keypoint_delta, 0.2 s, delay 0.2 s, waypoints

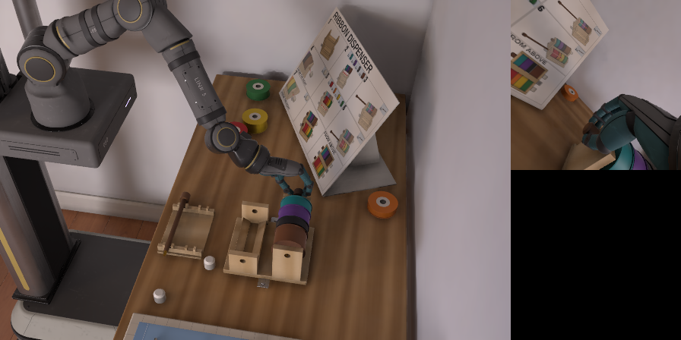R 95 943 888, 34 94 -8, 92 -35 -18, 17, tips 12 25 104, 17 54 105, 4 54 105. Base. Camera 1024, 0 70 71, 100 0 0

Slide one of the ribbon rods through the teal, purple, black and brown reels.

R500501502511495498484506504t500513496i500493498m500493497 B500501500
